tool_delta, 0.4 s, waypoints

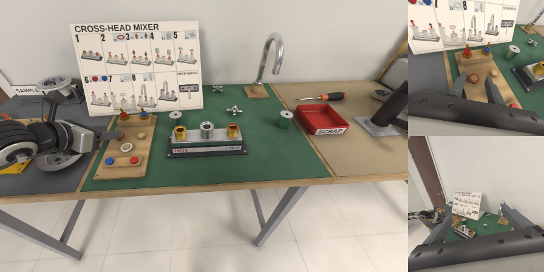R 312 10 218, -63 7 77, 77 -11 63, 110. L -271 341 372, 34 57 75, 91 0 -41, 42. Base. Head -1 44. Camera 399, 0 69 72, 100 0 0

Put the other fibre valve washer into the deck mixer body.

R500500500 L490499532500500500500
